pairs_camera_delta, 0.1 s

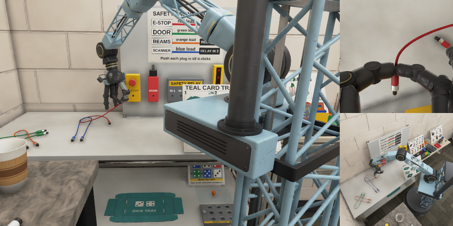R -253 -53 1281, 24 96 13, -73 9 68, 0, tips 0 -13 158, 30 94 177, 0 8 161, -30 94 176. Camera 474, 1 -95 -30

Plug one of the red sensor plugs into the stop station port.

position x=+19 y=-5 z=+7 rotation rx=-3.2 ry=-11.3 rz=-9.0 thumb thumb_x=+0 thumb_y=+14 thumb_z=-9 index index_x=+0 index_y=+0 index_z=+0 middle middle_x=+0 middle_y=-23 middle_z=-17 ring ring_x=+0 ring_y=+0 ring_z=+0
